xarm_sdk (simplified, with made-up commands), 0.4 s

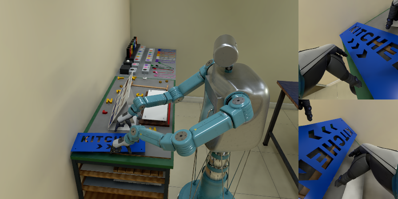R 625 -90 871, 0 2 -100, 100 0 0, 65, tips 16 -8 124, 15 100 126, 6 44 75. L 626 112 870, 0 -19 -98, -100 0 0, 66, tips 15 9 124, 15 -102 125, 7 -43 74. Base. Camera 497 1137 1820, -2 -86 -50, -100 2 2
right.set_servo_cartesian([624.6, -89.6, 871.3, 179.9, -1.0, 89.8])
right.set_gripper_position(578)
right.move_thumb(15.6, -8.5, 124.2)
right.move_index(15.5, 100.0, 125.6)
right.move_middle(6.3, 43.5, 74.6)
left.set_servo_cartesian([626.3, 112.4, 870.2, 179.8, -10.9, -90.2])
left.set_gripper_position(587)
left.move_thumb(15.5, 8.6, 123.9)
left.move_index(15.3, -102.2, 124.8)
left.move_middle(6.6, -43.3, 74.0)
base.move(0.0, 0.0, 0.0)

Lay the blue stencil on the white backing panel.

right.set_servo_cartesian([633.9, -89.1, 862.0, 179.8, -0.9, 89.8])
right.set_gripper_position(580)
right.move_thumb(15.4, -8.5, 124.4)
right.move_index(15.5, 102.3, 124.8)
right.move_middle(6.3, 43.5, 74.9)
left.set_servo_cartesian([635.7, 110.9, 861.3, 179.9, -11.0, -90.2])
left.set_gripper_position(589)
left.move_thumb(15.8, 9.2, 123.9)
left.move_index(15.3, -102.1, 124.8)
left.move_middle(6.6, -44.1, 73.4)
